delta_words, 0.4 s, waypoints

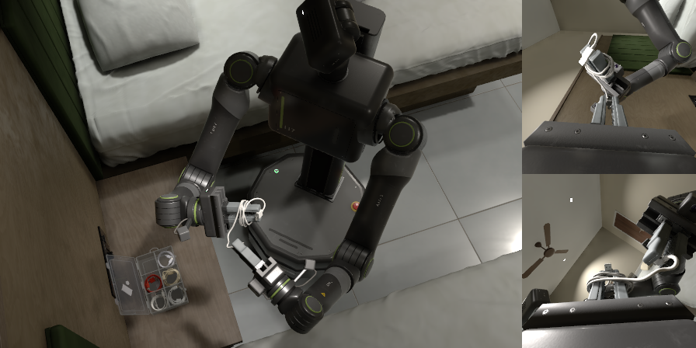R -5 1102 459, 97 -22 -12, 11 78 -61, 14. L -44 1135 392, -71 -11 70, -10 99 6, 10. Camera 1843, 1 89 45, 100 -1 0

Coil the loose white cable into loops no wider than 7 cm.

R left 5 up 14 near 23 tipnear 5 cw 15 tipleft 1 close 14 L right 26 down 12 away 14 tipaway 36 ccw 3 tipright 19 close 10
